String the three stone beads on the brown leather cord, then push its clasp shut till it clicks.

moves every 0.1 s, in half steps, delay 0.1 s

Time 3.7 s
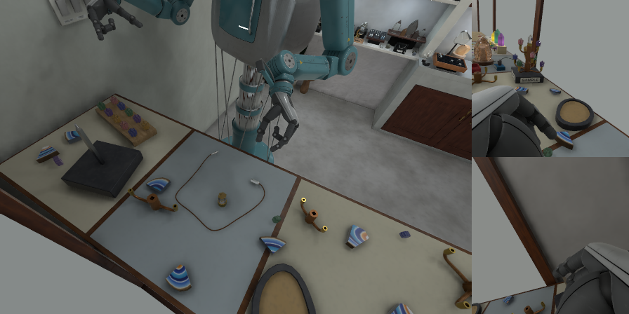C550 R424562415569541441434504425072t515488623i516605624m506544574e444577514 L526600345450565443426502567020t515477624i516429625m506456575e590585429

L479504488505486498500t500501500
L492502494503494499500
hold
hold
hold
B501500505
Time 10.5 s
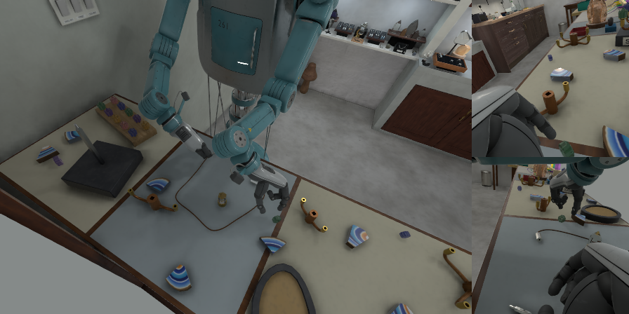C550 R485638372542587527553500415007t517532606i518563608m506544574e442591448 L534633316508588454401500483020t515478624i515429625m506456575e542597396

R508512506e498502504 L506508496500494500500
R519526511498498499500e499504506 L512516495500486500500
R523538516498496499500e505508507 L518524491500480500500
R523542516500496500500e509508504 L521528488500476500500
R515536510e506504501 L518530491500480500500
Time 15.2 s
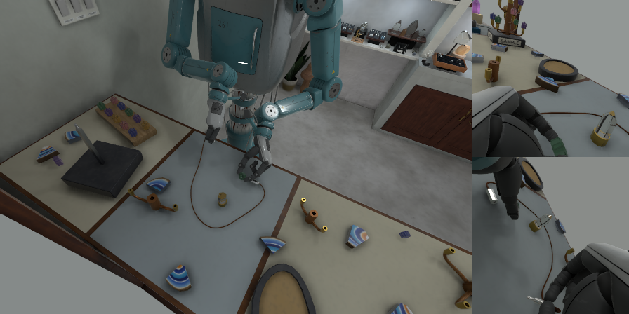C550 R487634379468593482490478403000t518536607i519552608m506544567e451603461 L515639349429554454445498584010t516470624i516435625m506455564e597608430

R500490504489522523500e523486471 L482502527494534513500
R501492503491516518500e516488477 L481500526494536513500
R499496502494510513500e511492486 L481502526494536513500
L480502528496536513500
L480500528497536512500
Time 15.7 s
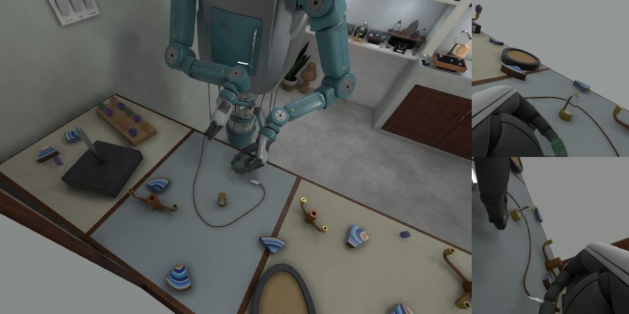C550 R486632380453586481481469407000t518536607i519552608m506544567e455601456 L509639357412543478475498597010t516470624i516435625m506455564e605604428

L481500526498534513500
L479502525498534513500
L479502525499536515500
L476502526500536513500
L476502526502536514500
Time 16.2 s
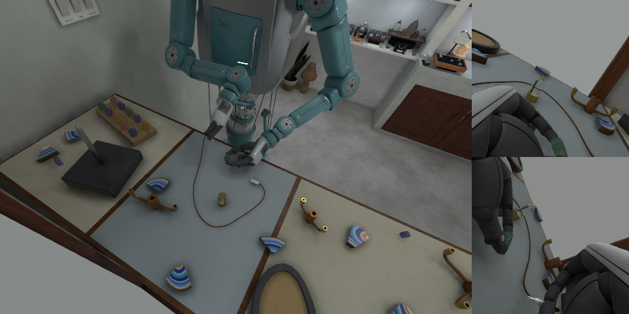C550 R486632380453586481481469407000t518536607i519552608m506544567e455601456 L504639365406533504504498600010t516470624i516435625m506455564e606603427

L476500526502536514500
L476500526503536512500
L476502526503536512500
L475502523503534512500e471510477
L478500523503530512500e469510481
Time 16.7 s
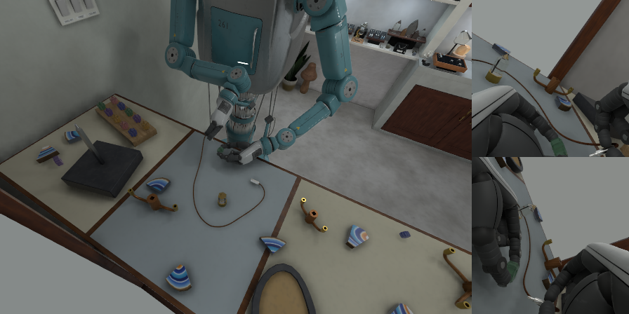C550 R486632380453586481481469407000t518536607i519552608m506544567e455601456 L498639373409521535536499593010t516470624i516435625m506455564e603603421

L482500518502524510500e478506481
L490500511502516505500e486502487
L496500505e495500493
R500498500
hold
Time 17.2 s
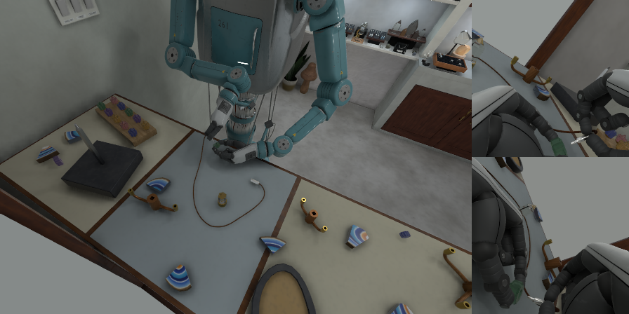C550 R486632380453586481481469407000t518536607i519552608m506544567e455601456 L495639377414515549550500587010t516470624i516435625m506455564e597605417

hold
R501504498503498495500e491496496
R502506496503494490500e483494494
R503510495502494492500
R505514494502498496500e495492491
R507514495
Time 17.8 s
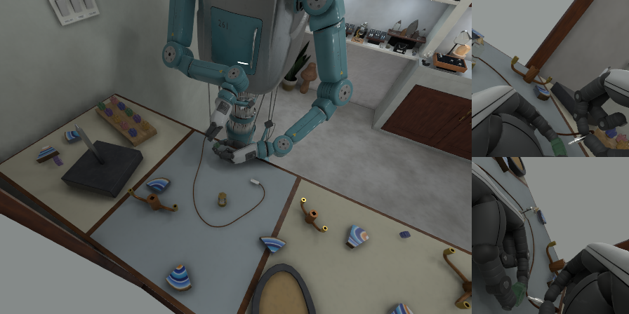C550 R487634379458589481483471406000t518536607i519552608m506544567e452600455 L495639377414515549550500587010t516470624i516435625m506455564e597605417

R509512495501500498500
R509512495
R509510495 L500500500
hold
hold
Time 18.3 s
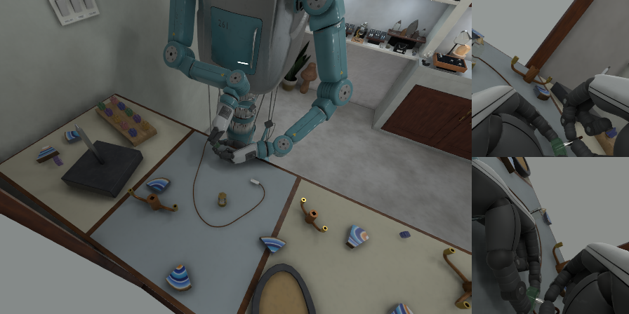C550 R489636378459589482482472406000t518536607i519552608m506544567e454599454 L495639377414515549550500587010t516470624i516435625m506455564e597605417

R500502500
hold
R500500500
hold
Rt500501499i500499499
Rt500500499i500499500
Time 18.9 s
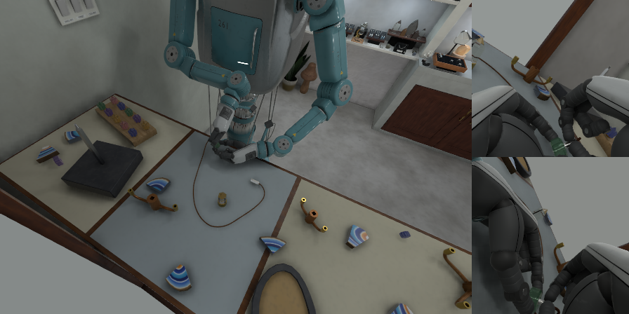C550 R489637378459589481482472406000t518536607i519552608m506544567e455599454 L495639377414515549550500587010t516470624i516435625m506455564e597605417

Rt500499500i500501500
Rt500498500i500502500
Rt500497500i500503500
Rt500493502i499510500m500500502
Rt500495501m500500505
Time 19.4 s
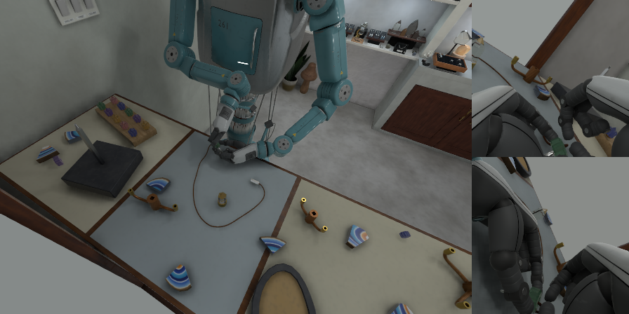C550 R489637378459589481482472406000t518535606i519554608m506544567e455599454 L495639377414515549550500587010t516470624i516435625m506455564e597605417

Rt500498500m500500505
Rt500501499m500500504
Rm500500503
R497492501
R491478505e484492492
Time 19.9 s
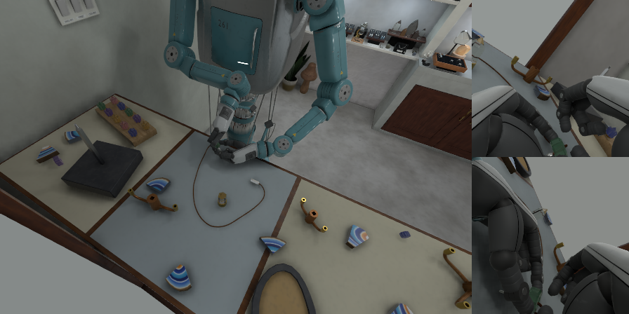C550 R489637378459589481482472406007t518531606i518563608m506543574e454599454 L495639377414515549550500587010t516470624i516435625m506455564e597605417

R482470509499502493500e464488491
R471476515499504479500e448492506
R462484519500506469500e443502526
R460492523500508464500e446510538
R463498522500510464500 L497500501497500496500
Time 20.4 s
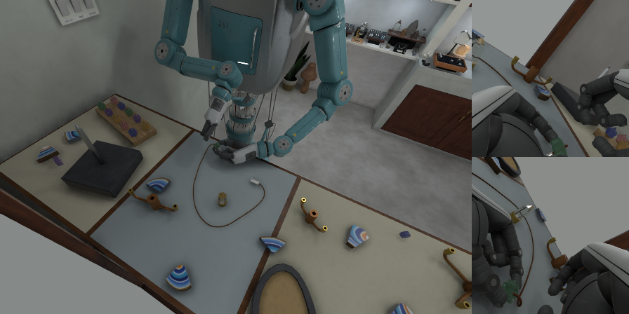C550 R484631381470594482476474406007t518531606i518563608m506543574e444598456 L495639377414515549550500587010t516470624i516435625m506455564e597605417

R462498519500508464500 L494498504492500489500
R461498521500508464500 L488494507487500480500
R460498523500508464500e463514558 L481490511485500472500
R464500520499508466500e467512558 L479490512484500470500e529438409
R465500516500508469500e466504550 L481492511485500472500e513424391
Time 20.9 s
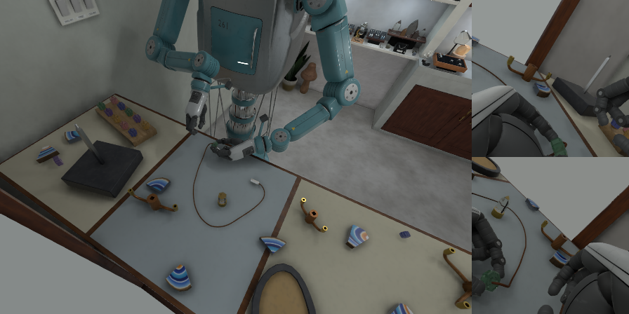C550 R474631387504598482461485409007t518531606i518563608m506543574e431602472 L492638379418533547550500587010t516470624i516435625m506455564e603597405

R467500517499508470500e466500546 L485496508485500472500e494418388
R467502517499508470500 L484500510484500470500e478422396
R467502517500506469500 L484500510484500470500
R471500515500506473500 L483504512483500467500
R478500514499504479500 L480504513481500466500
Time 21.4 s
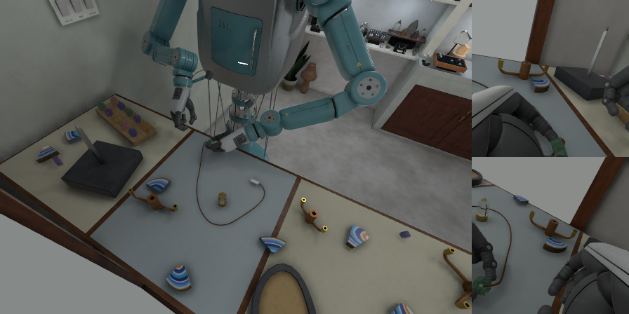C550 R467631391528594480453496412007t518531606i518563608m506543574e424602482 L488638381428557540549500587010t516470624i516435625m506455564e599581384

R489500508499502488500 L480504515481500466500
R496500503 L478506514482500464500
R498500499 L478506514483500467500
L479506512484502470500
L487508509486502478500
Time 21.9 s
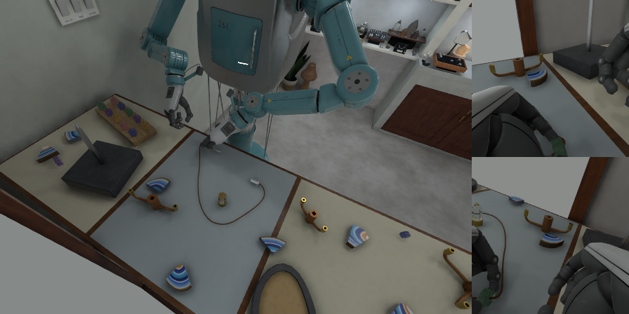C550 R465630393536591479451500413007t518531606i518563608m506543574e421601487 L483640384449581528549500587010t516470624i516435625m506455564e584573372

L493512505493500488500
L497510501
hold
L498500499500500500500
hold
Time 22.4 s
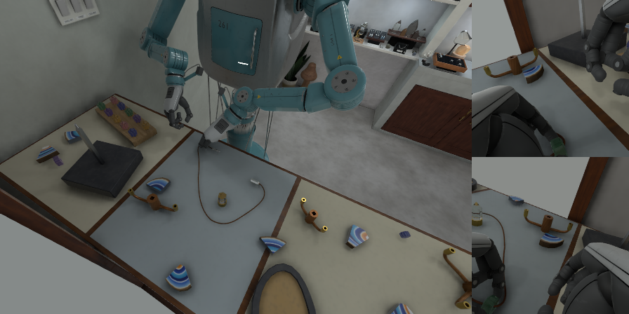C550 R465631393536591479451500413007t518531606i518563608m506543574e421601487 L481643385459588523549500587010t516470624i516435625m506455564e577573371

L500500500
Lt501497499i500503499e495494497
Lt500499500i500501500
Lt500501500i500499500
Lt500502500i500498500
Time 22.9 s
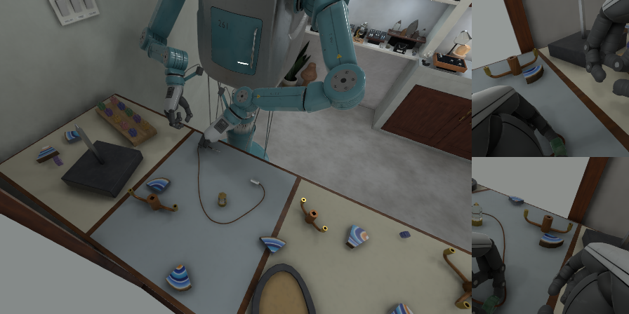C550 R465630393536591479451500413007t518531606i518563608m506543574e421601487 L481642385459588523549501587011t516470624i515435625m506455564e576572371

Lt500502500i500498500
Lt500503500i500497500
Lt500504500m500501502
Lt500504500m500501505
Li500498500m500501507
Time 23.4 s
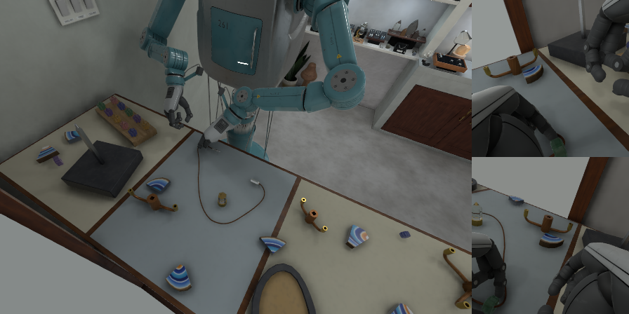C550 R465631393536591479451500413007t518531606i518563608m506543574e421601487 L481643385459588523549500587016t516475624i515431625m506456565e576572371

Lm500500506
L500494500m500500502
L500480500m500500502
L495460497500504500500m500500502
L484438492503512504500
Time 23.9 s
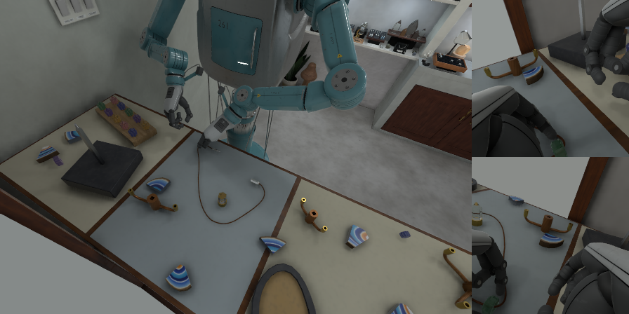C550 R465631393536591479451500413007t518531606i518563608m506543574e421601487 L481641385459588523549500587019t515476624i515430625m506456572e576572370

L472422489506522505500t500501500m500500502e496436476
L463410484508530506500e489416472
L458406482508536506500e482406473
L455406483509536509500e473398478
L455408483509536509500
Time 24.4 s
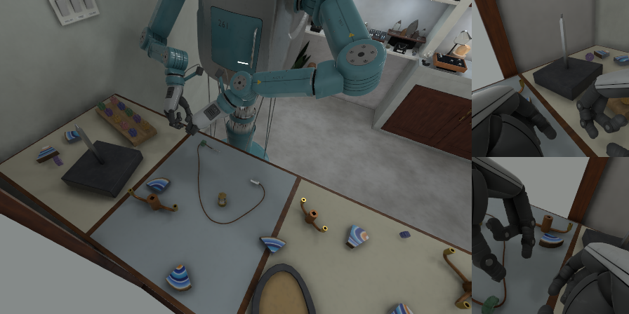C550 R465631393536591479451500413007t518531606i518563608m506543574e421601487 L474620382461585536567499575019t515477624i516429625m506457574e575554364

L457410483510534507500
L462420486508528506500
L470438488505520507500
L483460489503512504500
L495482493
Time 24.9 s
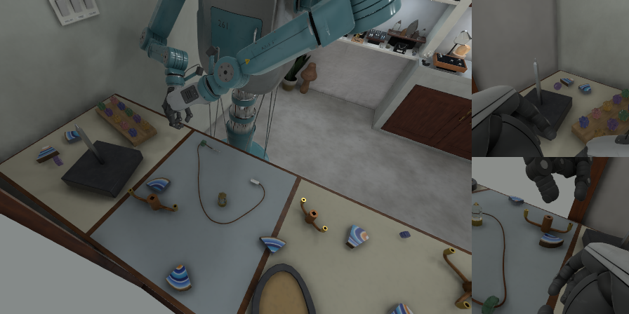C550 R464631393536591479451500413007t518531606i518563608m506543574e421601487 L463598379468579552585500552019t515477624i516429625m506457574e556515367

L499496497
hold
hold
L499500502
hold
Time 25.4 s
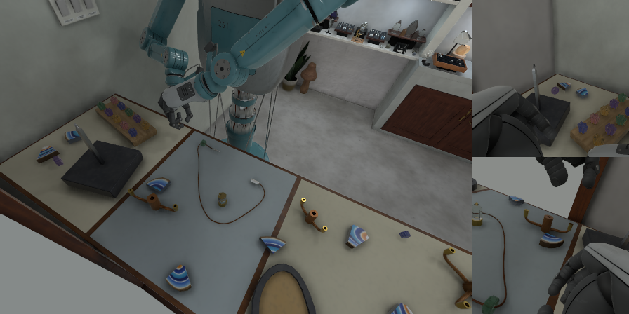C550 R465631393536591479451500413007t518531606i518563608m506543574e421601487 L463597378469579553586500552019t515477624i516429625m506457574e554514368

hold
L499500502
hold
hold
hold
R517500497497504496500 L512504493500492500500t500506500i500494500
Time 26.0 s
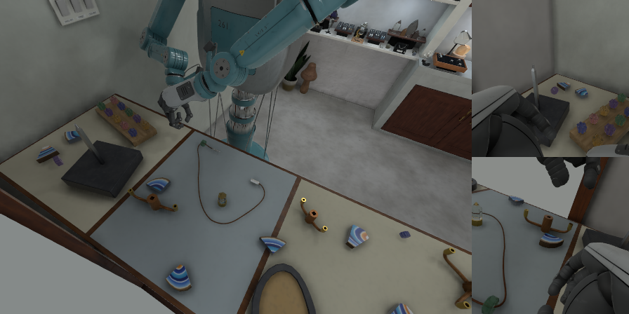C550 R465631393536591479451500413007t518531606i518563608m506543574e421601487 L463597379469579553586500552019t515477624i516429625m506457574e554514368

R536498491496508494500 L524508487503484499500
R563498484494514490500 L542510478504476497500
R582496478493518488500e570530479 L550512471504468497500
R591496478491518487500e578530476 L553514468504464497500
R586496480491516487500e579526480 L554514466502464496500
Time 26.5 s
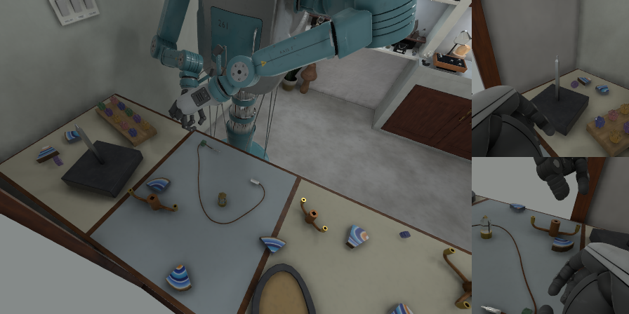C550 R481629388541586469440500420007t518531606i518563608m506543574e436607482 L473599372459579546571496570028t515483624i515424625m506457574e577533363

R565498485492514489500e563520489 L553514468502464496500
R541496489495510493500 L552514470504464495500
R521500494 L552516470504464495500
L551514469504466497500e542514514
R502500501 L551514469504466497500
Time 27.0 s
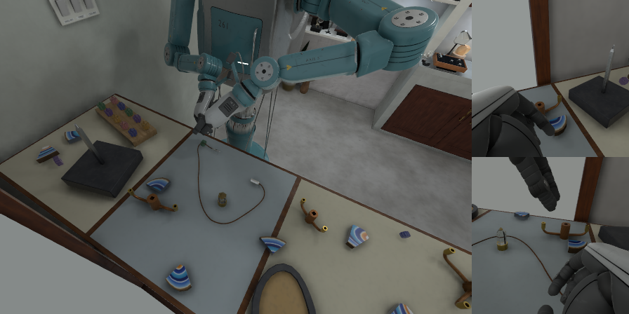C550 R492629385543582463435500424007t518531606i518563608m506543574e446610480 L485603364449579534547492588028t515483624i515423625m506457574e590541366

L551514469503464495500
L552516470503464495500
L552514472504466495500
L551514469504466495500
R498500499 L551514469504464495500
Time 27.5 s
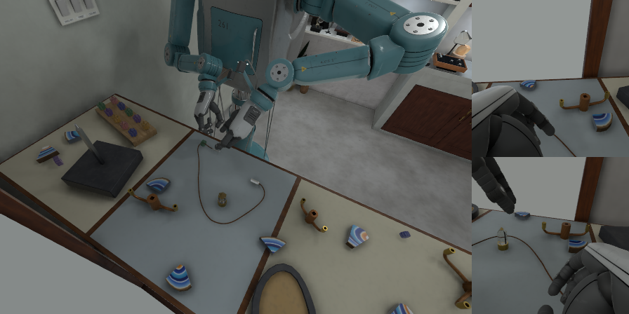C550 R492629386543582463435500424007t518531606i518563608m506543574e446610480 L500607354443580518513487598028t515483624i515423625m506457574e601544370

L550514471502464496500
L547514472502466496500e516500508
L538512476502474496500
L526506484502482496500
L512504493501490498500
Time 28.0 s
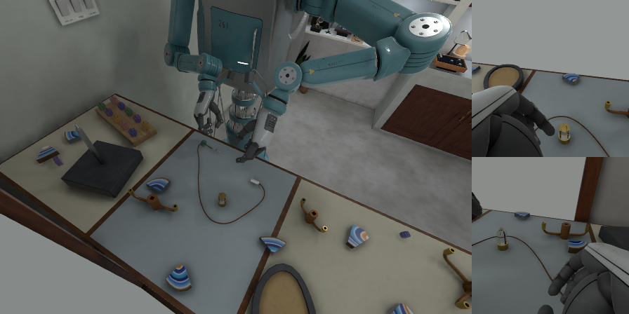C550 R492629385543582463435500424007t518531606i518563608m506543574e446610480 L511610347442582505488486598028t515483624i515423625m506457574e604545372

hold
L500500500
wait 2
B500500498
B500500493
B500500485
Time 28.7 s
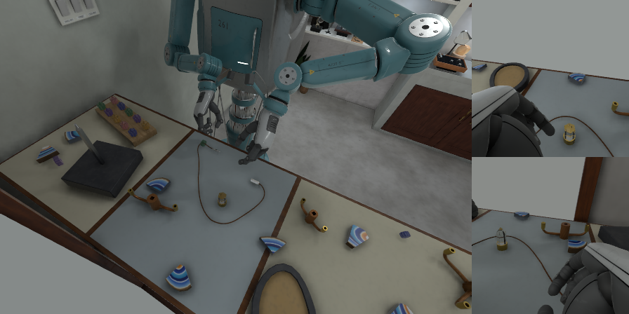C550 R491629386543582462434500425007t518531606i518563608m506543574e446610481 L510610347443582504486485598028t515483624i515423625m506457574e603545372

B501501476
B501501469
B501501462
B501501455
B502501448
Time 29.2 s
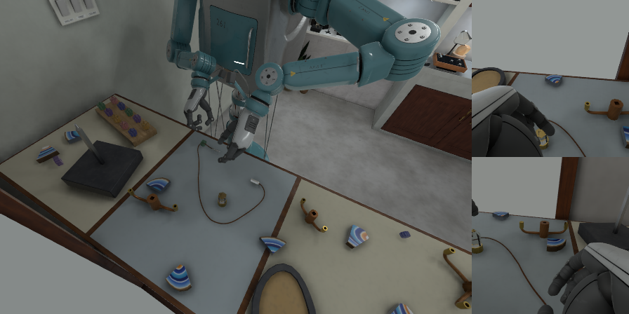C550 R479629390538582457425500434007t518531606i518563608m506543574e447610490 L493610349444582511498485599028t515483624i515423625m506457574e589545361

B502501442
B502501437
B502501433
B502501429
B502502425
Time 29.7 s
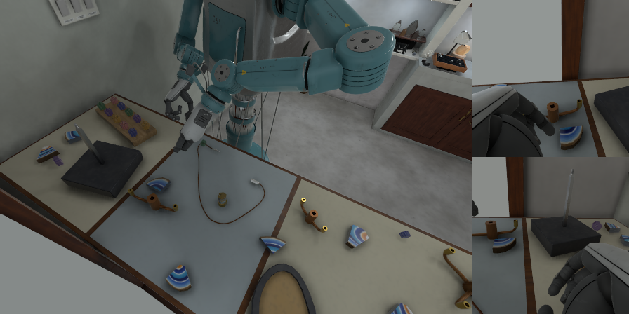C550 R460629401528582450412500452007t518531606i518563608m506543574e450610503 L465610357448582523520485597028t515483624i515423625m506457574e564545350

B502502423
B502502421
B502501420
B503501419
B503502420
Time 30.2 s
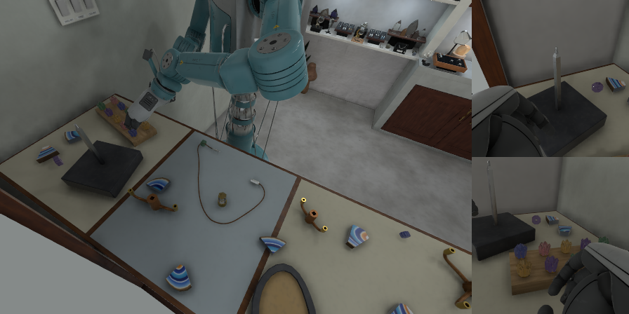C550 R437629424509582444401500484007t518531606i518563608m506543574e463610526 L427610381458582539551485585028t515483624i515423625m506457574e515545341

B502502421
B502501423
B502501426
B502502430
B502502435
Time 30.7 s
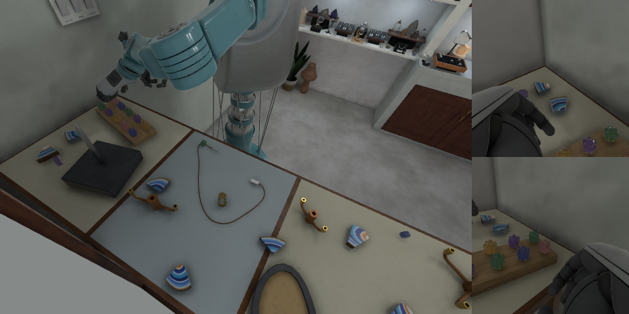C550 R424629450493582443401500513007t518531606i518563608m506543574e479610540 L402610412472582550574485566028t515483624i515423625m506457574e475545348

B502501440
B502501445
B502501451
B501501457
B501501465
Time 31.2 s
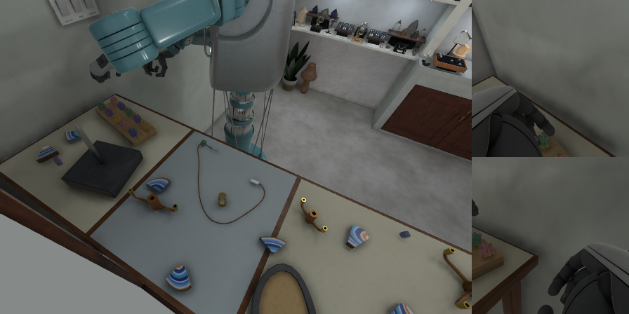C550 R420629468482582446405500532007t518531606i518563608m506543574e490610545 L391610435482582554585485551028t515483624i515423625m506457574e452545357

B501500472
B500500480
B500500487
hold
hold
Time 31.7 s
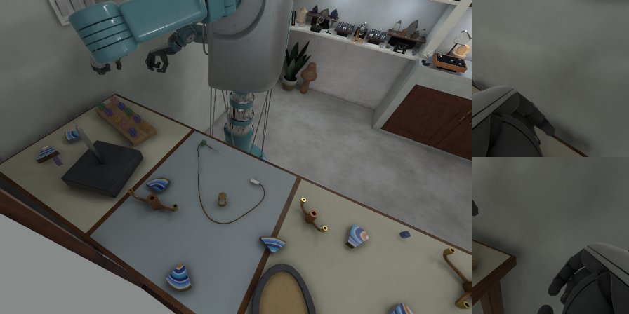C550 R420629476477582448408500540007t518531606i518563608m506543574e497610548 L388610446486582556589485543028t515483624i515423625m506457574e440545364

hold
hold
hold
L497504488501492498500
L496508471503482499500
L494512457504472497500
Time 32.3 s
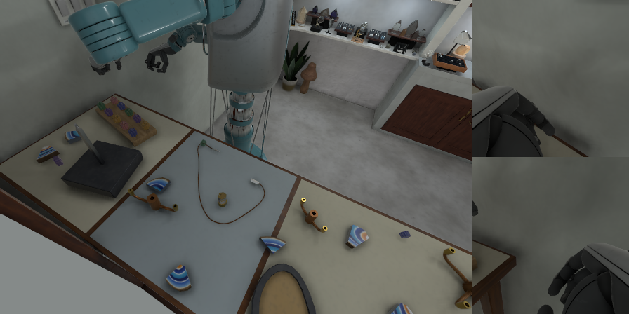C550 R420629476477582448408500540007t518531606i518563608m506543574e496610548 L388611444485582555587485547028t515483624i515423625m506457574e442546363

L492514447504468497500
L491516442504464497500
L491516440504462497500
L491516442504462495500
L490516444504464495500
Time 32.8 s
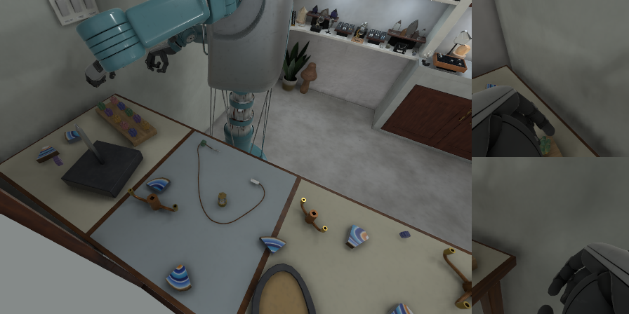C550 R420629476477582448408500540007t518531606i518563608m506543574e496610548 L385614429470580551568480571028t515483624i515423625m506457574e446547360

L491516442504464497500e507498495
L492516443504464497500
L490516444504462497500
L490516444504462495500
L490516444504464495500
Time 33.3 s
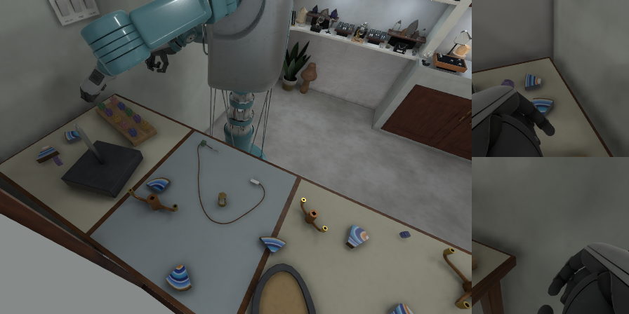C550 R420629476477582448408500540007t518531606i518563608m506543574e496610548 L382619414456580542540475588028t515483624i515423625m506457574e447548359

L492516443504464497500
L491516445504464497500
L490516444504464495500e505512498
L489516446504462497500e510528498
L490516444504462497500e514540498
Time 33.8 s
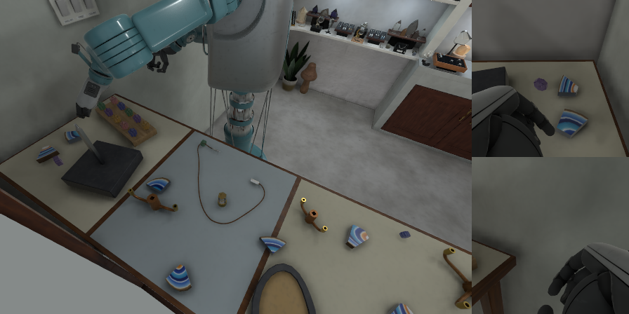C550 R420629476477582448408500540007t518531606i518563608m506543574e496610548 L379622400448580531511471595028t515483624i515423625m506457574e449549358

L490516444504464497500e513542500
L488516443504464497500e513540502
L487514445505462498500e510540507
L489514446506462496500e506538510
L490514444504464495500e503536512
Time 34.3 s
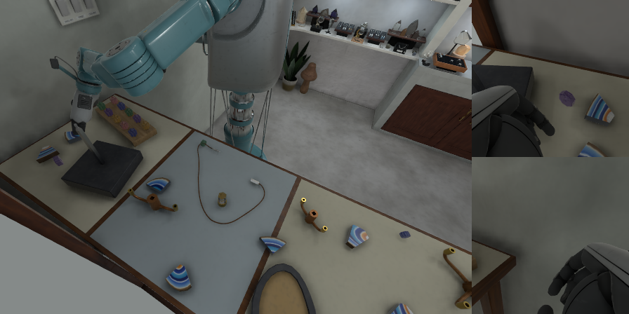C550 R420629476477582448408500540007t518531606i518563608m506543574e496610548 L376627382442580514475466591028t515483624i515423625m506457574e452562359

L487516445504464497500e497534514
L487516445504464497500e494530517
L490514448504466497500e491526518
L492510458503472499500
L494508471501480498500
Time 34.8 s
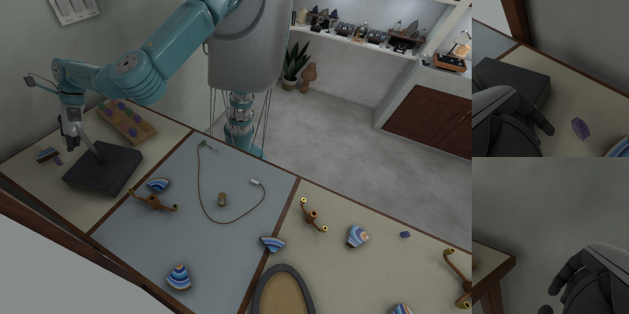C550 R420629476477582448408500540007t518531606i518563608m506543574e496610548 L373631367443582498446464576028t515483624i515423625m506457574e451569363

L496504485500488500500
L497500496500496500500
hold
hold
L500500500
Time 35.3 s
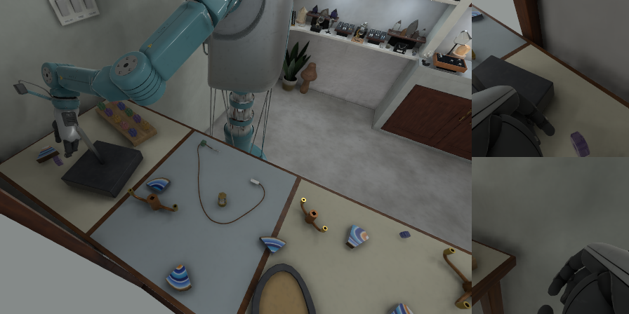C550 R420629476477582448408500540007t518531606i518563608m506543574e496610548 L372632364444583495441464572028t515483624i515423625m506457574e450569364

hold
hold
L498500499
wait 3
L490506493495500496500
L480514486488500492500
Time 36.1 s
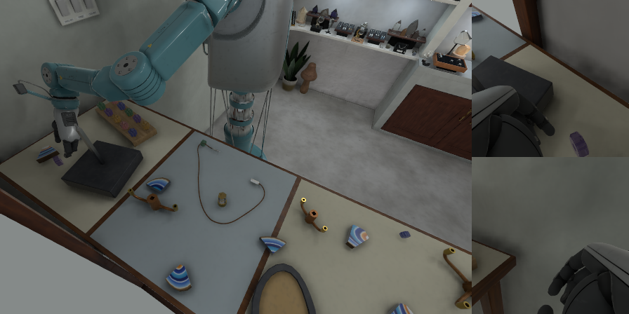C550 R420629476477582448408500540007t518531606i518563608m506543574e496610548 L372632364444583494441465572028t515483624i515423625m506457574e450569364

L472522480486500489500
L470528479484498488500
L480526486488498492500
L492524494494500495500
L499522497
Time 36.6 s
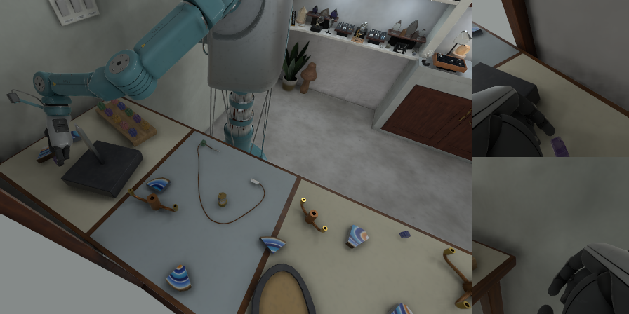C550 R420629476477582448408500540007t518531606i518563608m506543574e496610548 L366639359452586484437479575028t515483624i515423625m506457574e441574376

L500520500
hold
L500504500
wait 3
Lt500495500i500504500
hold
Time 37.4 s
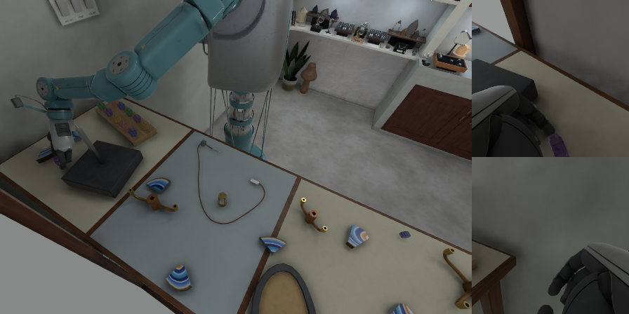C550 R420629476477582448408500540007t518531606i518563608m506543574e496610548 L366642359452586484438479575028t515483624i515424625m506457574e441575377

hold
Lt500496500i500503500
Li500503500
Lt500497500i500503500
Lt500497500i500503500
Lt500498500i500501500m500500499
Lt500495499i500505499m500500497
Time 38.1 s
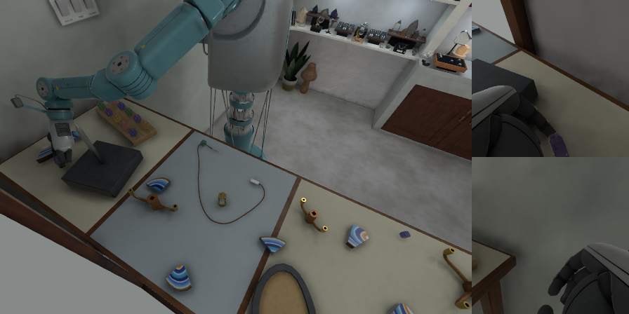C550 R420629476477582448408500540007t518531606i518563608m506543574e496610548 L366642359452586484438479575019t515476624i515429625m506457574e441575377

hold
L501492503t500494499i500506499m500500497
L502476505501502503500m500500497
L509464518502510505500m500500497
L519458538502522510500t500494499i501506499m500500497
